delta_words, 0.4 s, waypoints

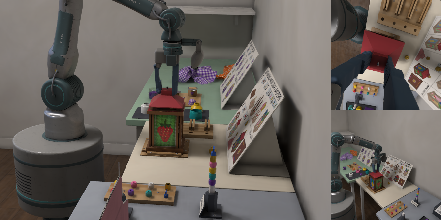R 30 427 1553, 1 100 -1, 99 -1 -10, 35. Base. Camera 637, 0 30 95, 100 -1 0

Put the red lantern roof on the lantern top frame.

R down 9 away 1 tipaway 0 close 35 B500500500
